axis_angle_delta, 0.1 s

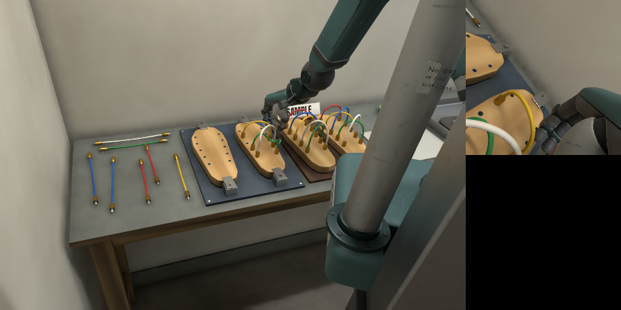R 413 360 71, 2 -2 -100, 69 72 0, 29, tips 15 23 122, 21 67 124, 4 65 125. Base. Camera -436 279 612, 77 18 -61, 27 -96 6

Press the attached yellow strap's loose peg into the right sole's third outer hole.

position: 1.0 -0.9 3.2; rotation: -0.01 0.00 -1.00 1.5; gripper: 2.6; thumb: 0.0 0.4 0.2; index: 0.0 -0.2 0.1; middle: 0.0 0.1 0.0
base: 0.0 0.0 0.0
